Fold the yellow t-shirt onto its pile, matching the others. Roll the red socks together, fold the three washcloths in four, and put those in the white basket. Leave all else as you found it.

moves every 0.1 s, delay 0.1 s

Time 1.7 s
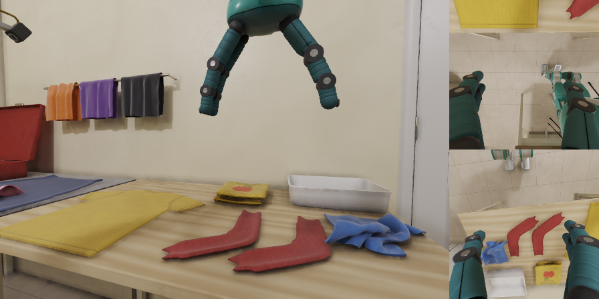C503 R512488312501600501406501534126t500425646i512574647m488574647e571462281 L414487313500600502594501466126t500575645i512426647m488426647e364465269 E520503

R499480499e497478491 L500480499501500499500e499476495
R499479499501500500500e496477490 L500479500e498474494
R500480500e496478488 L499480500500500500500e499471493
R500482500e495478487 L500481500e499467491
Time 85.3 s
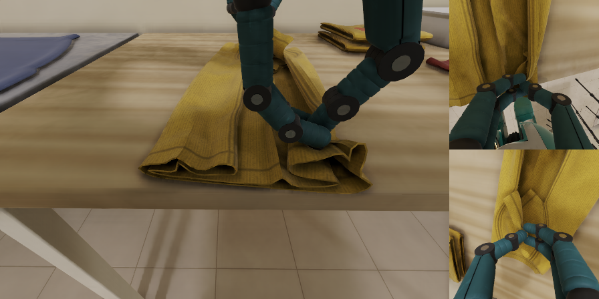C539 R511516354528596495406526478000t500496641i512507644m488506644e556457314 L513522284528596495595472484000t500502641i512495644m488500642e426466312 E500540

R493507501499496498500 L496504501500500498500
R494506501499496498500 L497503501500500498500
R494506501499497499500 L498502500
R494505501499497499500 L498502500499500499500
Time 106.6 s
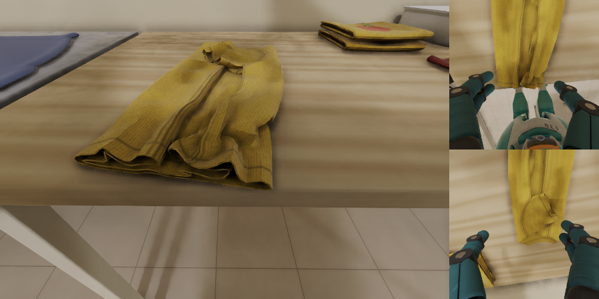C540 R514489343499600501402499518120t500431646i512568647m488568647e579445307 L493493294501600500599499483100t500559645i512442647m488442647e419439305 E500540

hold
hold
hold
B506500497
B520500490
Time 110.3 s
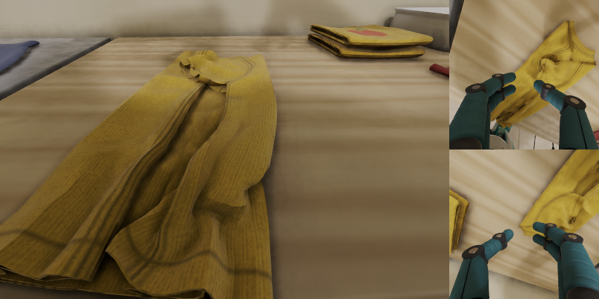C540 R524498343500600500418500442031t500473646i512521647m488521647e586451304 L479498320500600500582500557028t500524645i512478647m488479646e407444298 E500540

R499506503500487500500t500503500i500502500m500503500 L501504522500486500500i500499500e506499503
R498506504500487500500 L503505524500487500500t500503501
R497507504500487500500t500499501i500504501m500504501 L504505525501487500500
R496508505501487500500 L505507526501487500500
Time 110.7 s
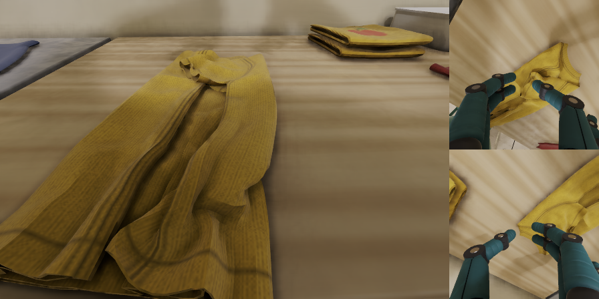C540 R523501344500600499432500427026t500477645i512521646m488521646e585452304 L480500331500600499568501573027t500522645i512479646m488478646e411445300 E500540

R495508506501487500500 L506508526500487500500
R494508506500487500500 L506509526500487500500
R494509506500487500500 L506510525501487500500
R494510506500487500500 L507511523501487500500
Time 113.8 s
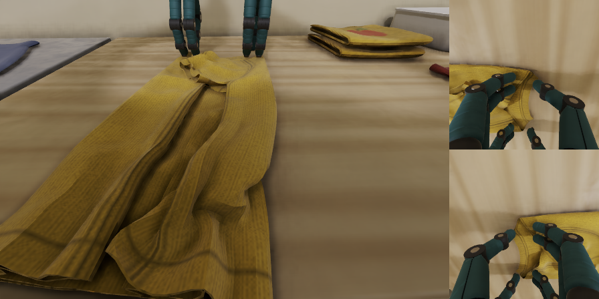C540 R515523352499600500489500401028t500477645i512522646m488522647e575464307 L485523356500600500511500599028t500523645i512478646m488478646e428458308 E500540

R500503500 L500503500
R500503500 L500503500
R500503500 L500503500
R500503500
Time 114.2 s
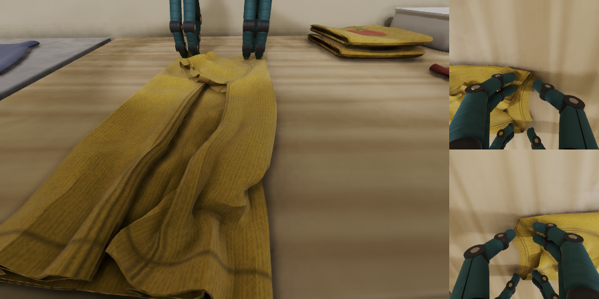C540 R515524352499600500489500401028t500477645i512522646m488522647e575465307 L485524356500600500511500599028t500523645i512478646m488478646e428459308 E500540

R500503500
R500503500 L500501500
L500502500
R500502500 L500502500t500498500i500502500m500502500
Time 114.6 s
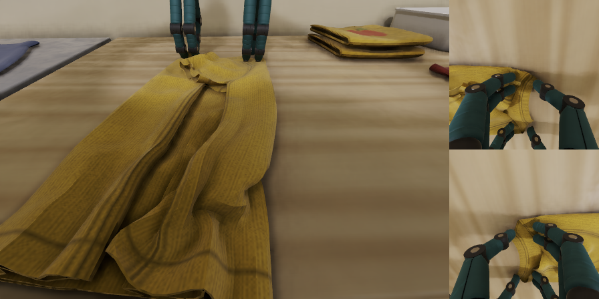C540 R514526352499600500489500401028t500477645i512522646m488522647e575465307 L485525356500600500511500599028t500523645i512478646m488478646e428459308 E500540

R500502499t500505499i500497499m500496499 L500502499t500493498i500506499m500505499
Rt500503500i500497500m500497500 Lt500484494i500513496m500512496
R500501499t500506498i500496499m500495499 L500502499t500475489i500520493m500520493
R500501498t500513495i500489497m500489497 L499502498t500475487i500521491m500521491
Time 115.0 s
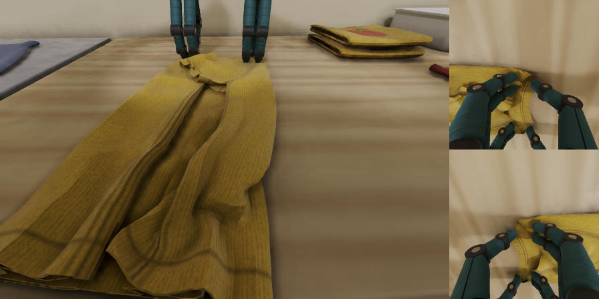C540 R514526352499600500489500401023t500480645i512520646m488520646e575466307 L485525355500600499511501599017t500517643i512483645m488482645e428459308 E500540

R500501498t500501500i500499500m500499500 Lt500483492i500516494m500516494
Rt500505499i500496499m500495499 L500501499t500490496i500512496m500509497
R500500498t500496503i500502502m500501502 L500501498t500493498i500511497m500503501
Rt500501500i500500501m500499500 L500502498t500491497i500512496m500504500
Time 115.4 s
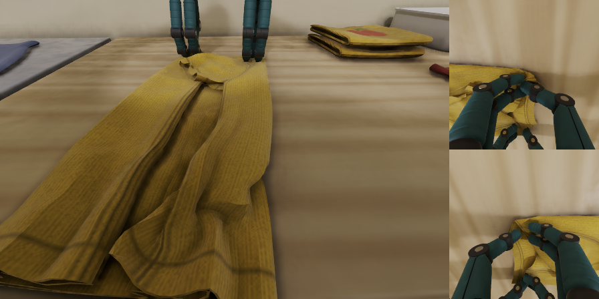C540 R514526351499600500489500401012t500486643i512515645m488514645e575466307 L485526355500600500511500599000t500503638i512492643m488498640e427460308 E500540

R500500498t500511496i500492498m500492497 L500502498m500505499
R500501498t500523488i500482493m500482492 L500502498t500488494i500514494m500507497
R500502498t500525486i500480491m500480491 L499503498m500508497
R500502499t500518490i500484493m500484493 L499503498t500485492i500517492m500510495
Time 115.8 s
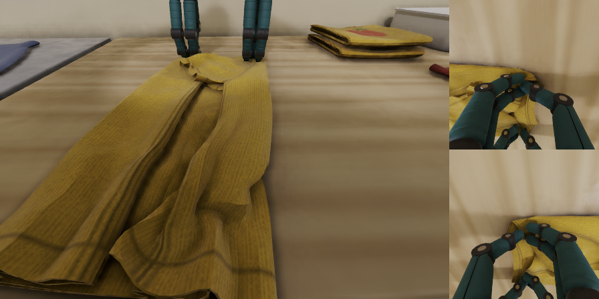C540 R514526350499600500489500401000t500495640i512508643m488507643e576466307 L485526354500600500511500599000t500503640i512492644m488498642e427460308 E500540

R499501499i500489495m500486494 L500503497t500483490i500519491m500511494
R499501499t500512494 Lm500512494
R500502499i500490496m500486494 Lt500483490i500519491
Rt500513493i500489495
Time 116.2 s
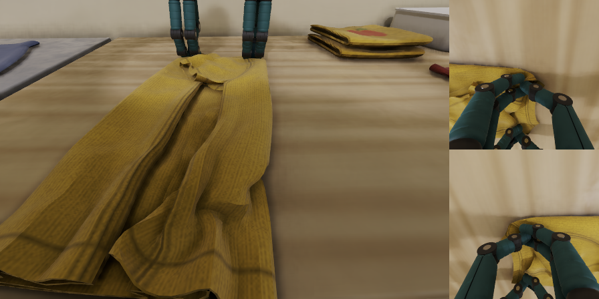C540 R514527349499600500489500401000t500502637i512501641m488503642e576466307 L485526353500600500511500599000t500502640i512493644m488499642e426459307 E500540

R500501500t500513492i500488495m500485493 Lt500482489i500519491
R500502500t500514491i500488494m500485492
Rm500484492 L500503499m500512494
R500502500t500515491i500488493 Li500520491
hold
Ri500487494 Lm500512493
Rm500484492 L500503499t500481488i500520490
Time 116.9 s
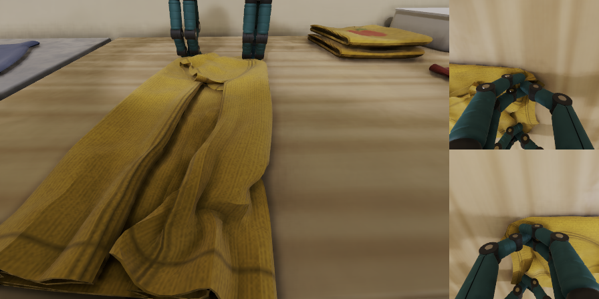C540 R514528349499600501489500401000t500503639i512499642m488502643e576467307 L485526353500600500511500599000t500502641i512494645m488500642e426459307 E500540

Rt500515490
Rt500516490i500487493 Lm500512493
Rm500483491
Ri500487493
Rt500516489
Ri500486493
hold
hold
Rt500517489
Ri500486492
hold
Rm500482490
Rt500517488
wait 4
R500500501 L500501499
R500498500 L499499499
R500494499 L499495498500500499500
R500489499 L500491497
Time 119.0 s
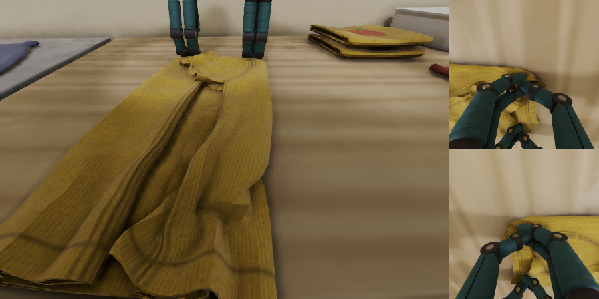C540 R514527349500600500489500401000t500503640i512499642m488501644e576466307 L484526353500600500511500599000t500502641i512494645m488500642e426459307 E500540

R500487498500501500500 L500489497
R500487498 L500489498
R499488498499500500500 L500489498m500513493
R499488497 L499489497
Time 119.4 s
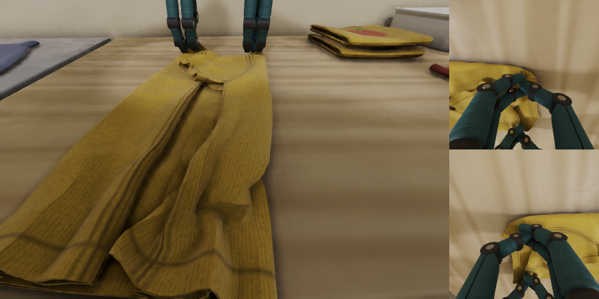C540 R514522348499600500488500401000t500503640i512499643m488501644e577464307 L484521352500600500511500599000t500502640i512494645m488500642e424457307 E500540

R499488496 L499489497
R500488497 L500489497
R500491498 L500492498i500520489
L500497499
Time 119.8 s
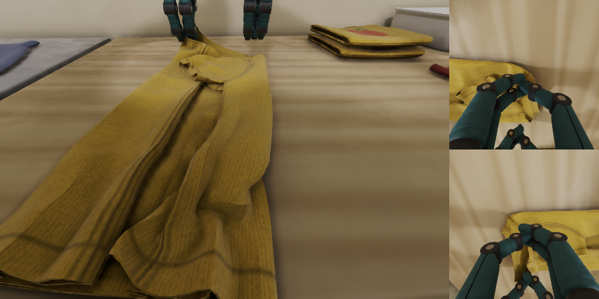C540 R514516347500600500489500401000t500503640i512499643m488501644e577461307 L484516350500600500511500599000t500501640i512494645m488500643e423454307 E500540

hold
R500500500 L500500500
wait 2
Rt500511492i500491495m500488493
R500501501t500493501i500507501m500505500
R501502502499500500500t500477505i500523504m500519502
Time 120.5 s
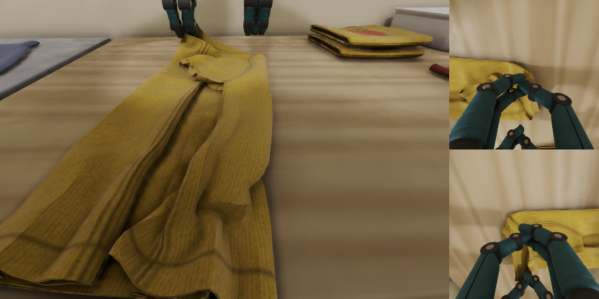C540 R514515347500600500489499401000t500503640i512499643m488501644e577461307 L484515350500600500511500599000t500501640i512494645m488500643e423454306 E500540

R501503502t500471505m500519502
R501503502499500500500i500522504m500521503
R501503502498500500500t500486502i500513501
R501504502
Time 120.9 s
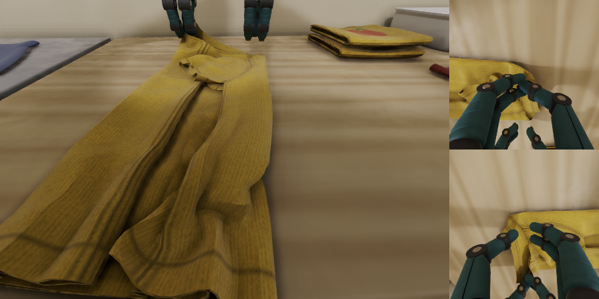C540 R514516348500600498488498401024t500478645i512519646m488519646e577461307 L484516350500600500511500599000t500501640i512494645m488500643e423454306 E500540

R500504503499500500500m500503500
R500505502499500500500i500501500
R500505502498500500500
R501505502
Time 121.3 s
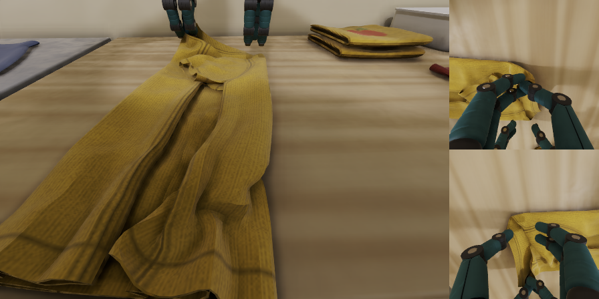C540 R514518348500600496488496401035t500474645i512526646m488526647e575462307 L484516350500600500511500599000t500501640i512494645m488500643e423454306 E500540

R500505501
R500505501499500500500
R500506501
R500506501
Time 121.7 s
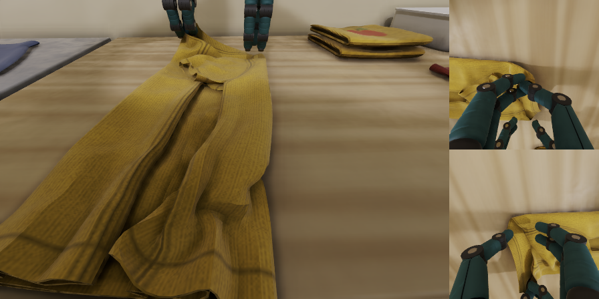C540 R515520349500600494488494401035t500474645i512526646m488526647e574464307 L484516350500600500511500599000t500501640i512494645m488500643e423454306 E500540

R500506500
R500505500
R500503500499500500500
R500502500
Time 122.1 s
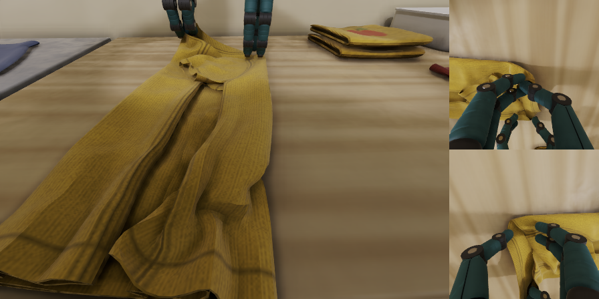C540 R515523349500600494488494401035t500474645i512526646m488526647e574465307 L484516350500600500511500599000t500501640i512494645m488500643e423454306 E500540

hold
hold
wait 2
R500502500
R500503500
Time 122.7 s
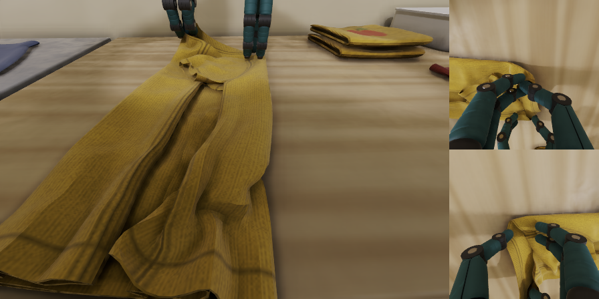C540 R515523349500600493489493401035t500474645i512526646m488526647e574465307 L484516350500600500511500599000t500501640i512494645m488500643e423454306 E500540

R500503500
R500503500
R500503500
R500503500
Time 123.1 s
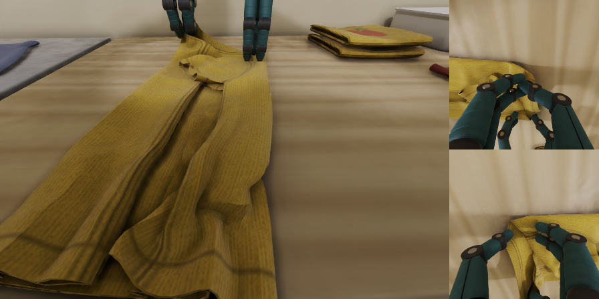C540 R515525349499600493488493401035t500474645i512526646m488526647e574466307 L484516350500600500511500599000t500501640i512494645m488500643e423454306 E500540

R500503500
R500503500
R500503500t500501500i500499500m500498500
R500503499t500504499i500497499m500497499
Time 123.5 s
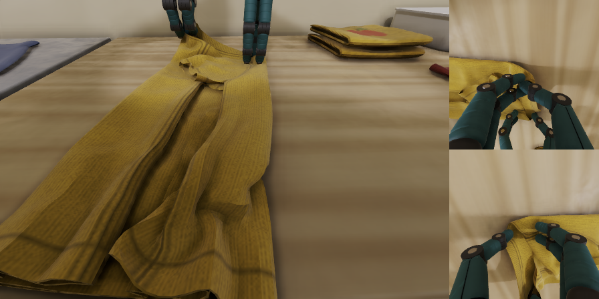C540 R515526349500600493488493401035t500474645i512526646m488526647e574467307 L484516350500600500511500599000t500501640i512494645m488500643e423454306 E500540

R500503498t500510497i500493498m500492498
R501503498t500515495i500489497m500488497
R501503499t500513496i500489497
R500502499t500509497i500491498m500491498
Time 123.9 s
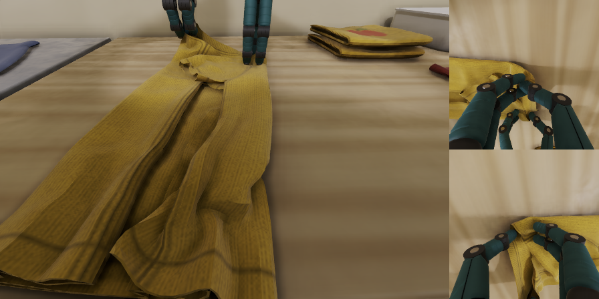C540 R515527348499600493489493401022t500482643i512521645m488520645e574467307 L484516350500600500511500599000t500501640i512494645m488500643e423454307 E500540

R500502499t500506499i500493499m500493499
R500502499t500505500i500494500m500494499
R500502499t500504500i500495500m500495499
R500503499t500505499i500494499m500494499
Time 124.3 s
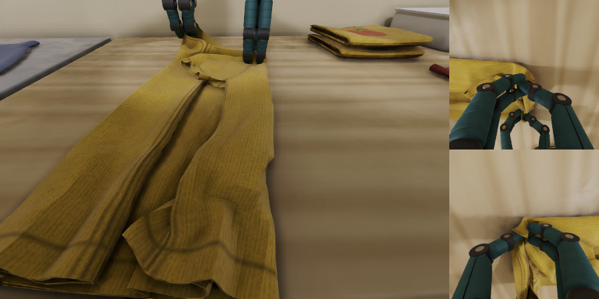C540 R515527348499600493488493401005t500490641i512513644m488512644e574468307 L484516350500600500511500599000t500501640i512494645m488500643e423454307 E500540

R500503499t500505499i500494499m500494499
R500503498t500506498
Ri500494499m500495499
R500503499t500507498i500494499m500495499
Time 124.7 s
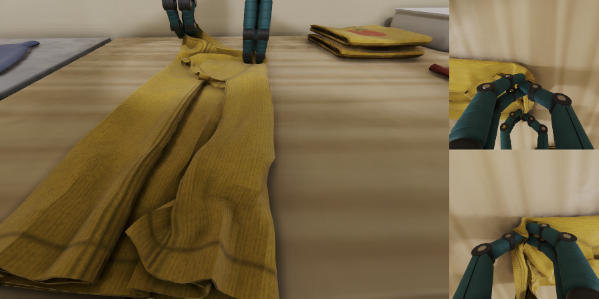C540 R514527347499600493489493401001t500492642i512511644m488509644e575468307 L484516350500600500511500599000t500501640i512494645m488500643e423454307 E500540

R500503498
Ri500494498m500494498
R500503498t500508497i500493498m500494498
R500503497
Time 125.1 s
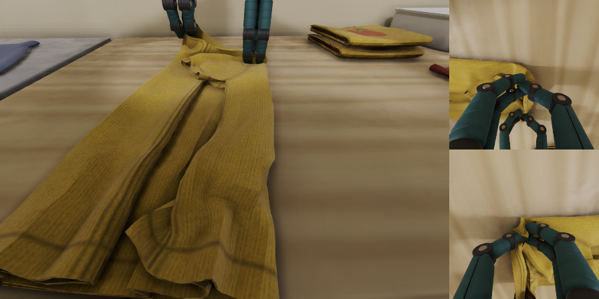C540 R514527347499600493488493401000t500492642i512509644m488509644e575468307 L484516350500600500511500599000t500501640i512494645m488500643e423454307 E500540

hold
Rm500493498
Rt500509496
hold
Ri500493498
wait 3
Ri500493497
hold
hold
R500501499
R500499498
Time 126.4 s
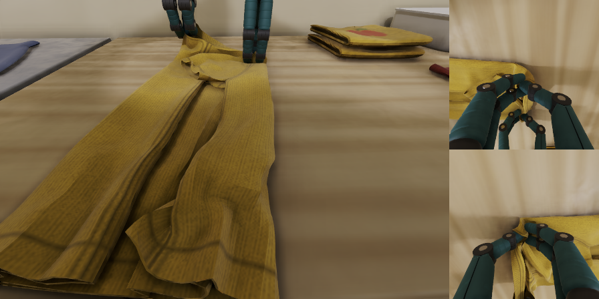C540 R514527346499600493488493401000t500492643i512508645m488508644e575468307 L484516350500600500511500599000t500501640i512494645m488500643e423454307 E500540

R500496498501500500500
R500491498 L500498500
R500487497502499500500 L500497500
R500485497t500509496 L500496499
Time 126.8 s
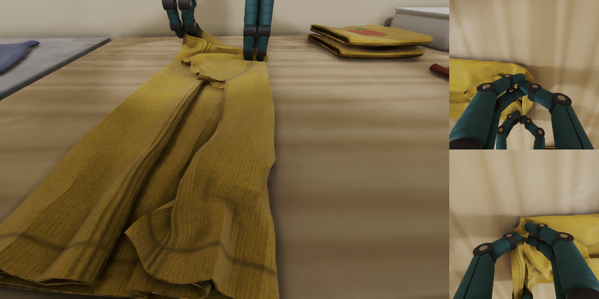C540 R517524345499600494488494401000t500492643i512508645m488508645e579466306 L487515349500600500512500599000t500501640i512494645m488500643e425454306 E500540

R500484497502500500500 L500495499
R499483496m500493497 L500494499
R500484495502500500500 L500493498501500501500
R500484495502500500500 L500491496
